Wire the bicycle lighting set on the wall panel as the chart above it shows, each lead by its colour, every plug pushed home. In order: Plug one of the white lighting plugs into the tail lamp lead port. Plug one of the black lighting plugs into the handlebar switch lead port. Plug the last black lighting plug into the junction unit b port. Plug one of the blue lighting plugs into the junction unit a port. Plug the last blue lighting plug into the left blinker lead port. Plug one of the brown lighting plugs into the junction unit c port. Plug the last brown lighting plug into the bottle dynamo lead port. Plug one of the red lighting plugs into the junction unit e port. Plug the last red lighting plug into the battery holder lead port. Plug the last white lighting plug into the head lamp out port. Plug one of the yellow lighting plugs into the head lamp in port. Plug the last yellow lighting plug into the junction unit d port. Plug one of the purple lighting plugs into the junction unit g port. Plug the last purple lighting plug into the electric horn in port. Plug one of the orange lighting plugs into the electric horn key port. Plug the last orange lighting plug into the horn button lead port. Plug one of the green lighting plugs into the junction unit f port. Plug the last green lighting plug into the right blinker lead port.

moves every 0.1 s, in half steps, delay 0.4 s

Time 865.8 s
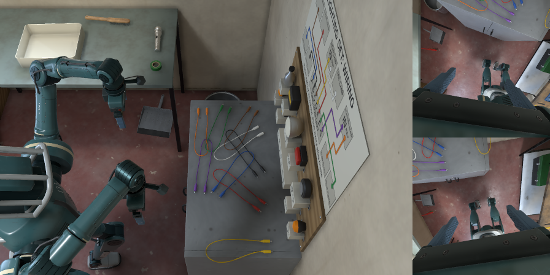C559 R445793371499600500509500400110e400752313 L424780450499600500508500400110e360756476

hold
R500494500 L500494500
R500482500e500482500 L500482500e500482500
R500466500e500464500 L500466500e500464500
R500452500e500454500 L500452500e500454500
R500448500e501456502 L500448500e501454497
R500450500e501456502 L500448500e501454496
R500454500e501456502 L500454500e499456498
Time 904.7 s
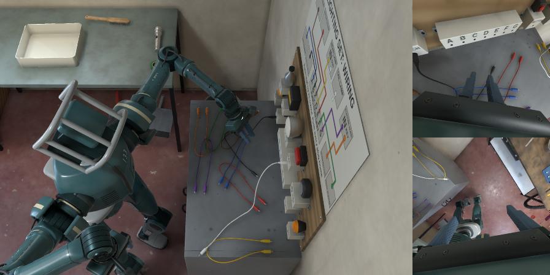C559 R436774319500600500453500412110e371749297 L543846463548582469446500416026e460798529

L522544465
L518526477
L511514488500500500500
hold
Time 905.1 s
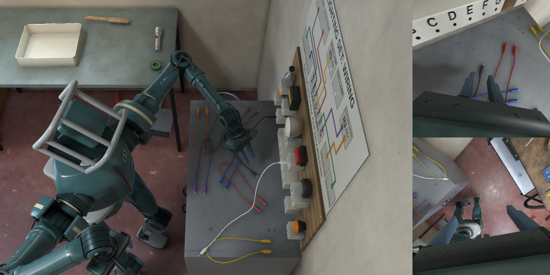C559 R436774319500600500453500412110e371749297 L544865447541582461431500428028e475801522

hold
hold
L499516504500506500500
L499532509500510500500
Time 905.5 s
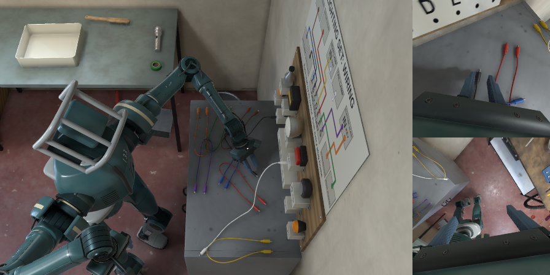C559 R436774319500600500453500412110e371749297 L548870443541582460431500428028e479802519

L498540507500508500500
L501534502
L500526500
L500516500
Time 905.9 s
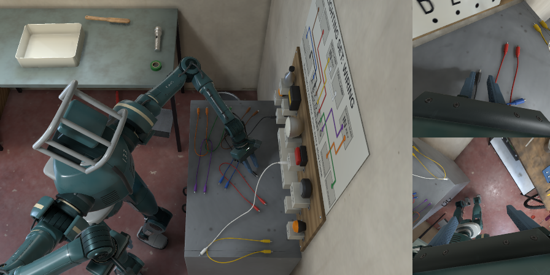C559 R436774319500600500453500412110e371749297 L548873444540582459429500430028e479803519

L498508501
hold
L500500500
L500500500500500500472
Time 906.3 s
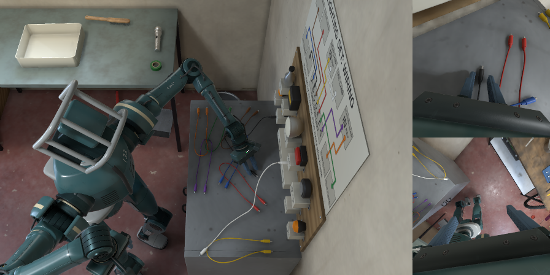C559 R436774319500600500453500412110e371749297 L548879444539582458427500432028e480804518

hold
hold
hold
hold
hold
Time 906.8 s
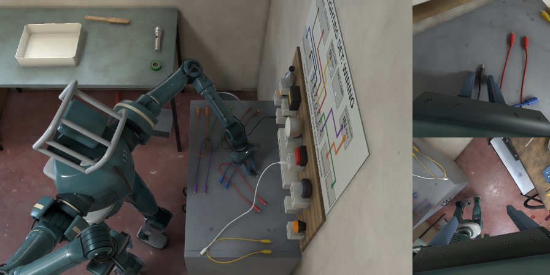C559 R436774319500600500453500412110e371749297 L547880444539582458427500432026e480804518

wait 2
L496480508500498500500
L493456515500494500500
L494432525500484500500
L497422528500476500500
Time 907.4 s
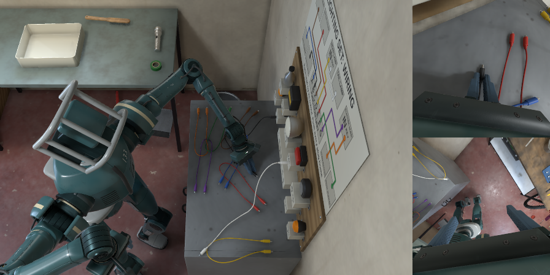C559 R436774319500600500453500412110e371749297 L547880444539582458427500432011e480804518

L504428530500468500500
L508440529500464500500
L510452528500462500500
L510458528501462502500
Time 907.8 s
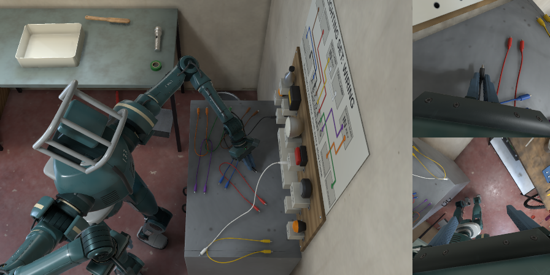C559 R436774319499600500453500412110e371749297 L546869448542582462433500426011e474801522

L508466529501462502500
L508472529500462500500
L509480526500462500500
L512488528500464500500
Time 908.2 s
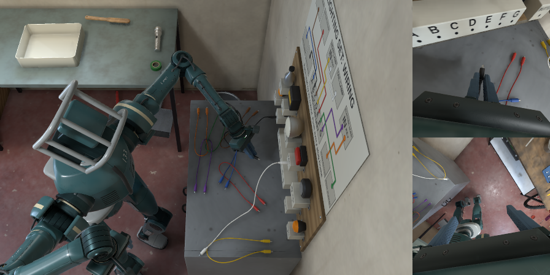C559 R436774319499600500453500412110e371749297 L547857454551582474454500411011e471799524

L525500525500466500500
L540510524500468500500
L551518514501480502500
L550520504501490502500
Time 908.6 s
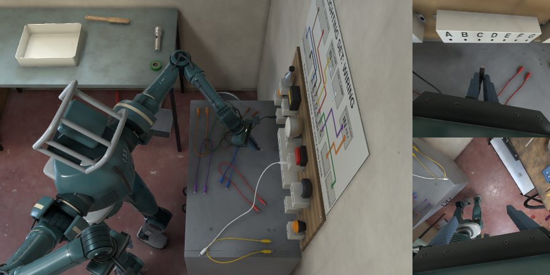C559 R436774319500600500453500412110e371749297 L548852460556582487478500403011e471799524

L536516500
L519508500
L508502499
hold
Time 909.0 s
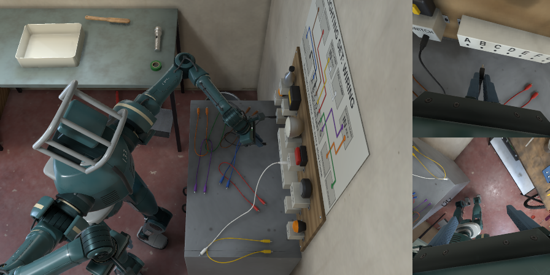C559 R436774319500600500453500412110e371749297 L557854465557582500499500400011e478801520

hold
hold
hold
hold
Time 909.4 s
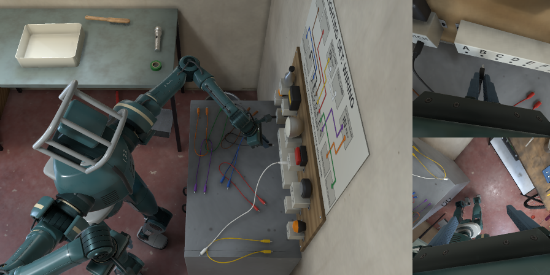C559 R436774319500600500453500412110e371749297 L561855465557582500500500400011e479801519

L511498509
L522496516
L525498512
L522500503
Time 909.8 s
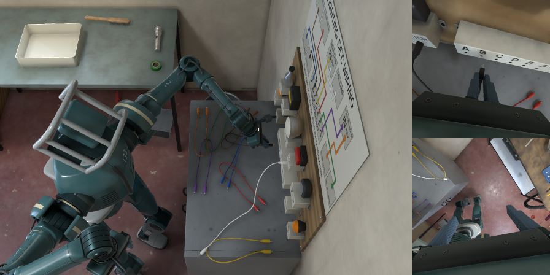C559 R436774319500600500453500412110e371749297 L561855465557582500500500400011e479801519

L523500499501500497500
L523500499
L530498500
L536498500
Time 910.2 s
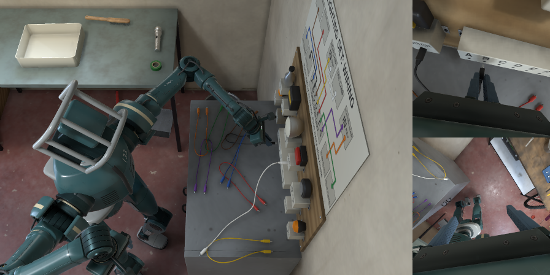C559 R436774319500600500453500412110e371749297 L565855467556583500500500400011e480802518

L536496500
hold
hold
hold
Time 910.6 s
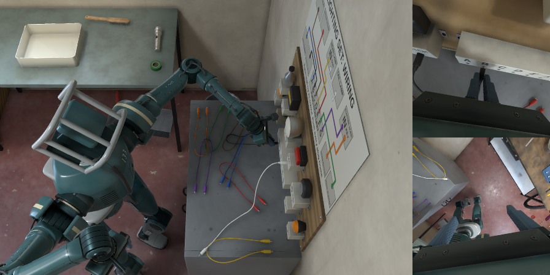C559 R435774319500600500453500412110e371749297 L567855467555583500500500400012e483802516

L509494501
L501490502
L498488501
L498488501
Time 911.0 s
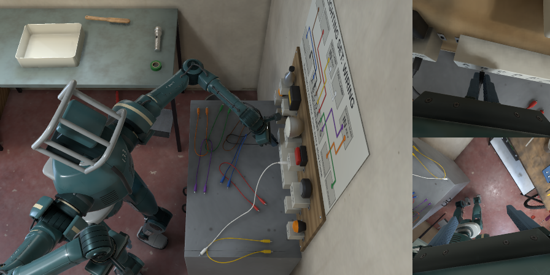C559 R436774319500600500453500412110e371749297 L569855467555584500500500400011e483802515

L503494501
L509500501
L517502501
L523502500
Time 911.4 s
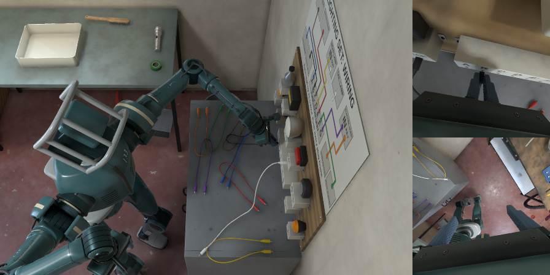C559 R437774319499600500453499412110e371749297 L569855467556583500500500400011e483802516

L524502502
hold
hold
hold
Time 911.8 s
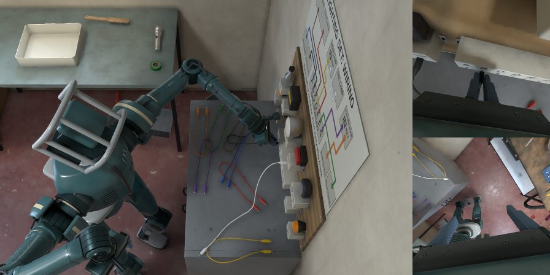C559 R436774319500600500453500412110e371749297 L569854467556583500500500400011e483802515

hold
L509500501
L503500501499500496511
L500500500
